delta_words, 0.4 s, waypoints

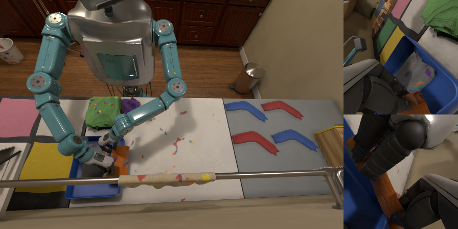R -234 801 82, 3 88 -47, 100 -5 -4, 0, tips 15 36 124, 20 52 125, 4 49 126. L -237 803 195, 9 96 -28, 99 -5 15, 0, tips 14 -34 125, 21 -49 125, 3 -49 126. Base. Camera 905, 8 89 45, 100 -9 0

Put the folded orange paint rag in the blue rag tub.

R left 29 down 30 ccw 1 tipright 3t505536482i499477488m501488493 L left 29 down 29 tipright 3 open 1t505462481i497525487m503514492
